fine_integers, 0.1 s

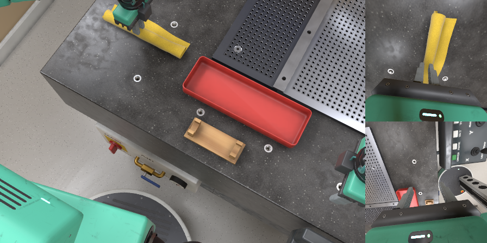R 330 -489 1053, 0 0 -100, -98 18 0, 70. L 640 60 900, 1 0 -100, 97 -25 1, 12. Camera 118 -231 1788, 31 10 -94, 28 -96 -1
33039,-48938,105251,20089,-24114,21,6977,64009,6022,90002,24736,19250,72,1207

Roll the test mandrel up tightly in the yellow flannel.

33012,-48904,105274,20081,-24111,37,6977,62891,6425,89932,24746,19264,27,1207
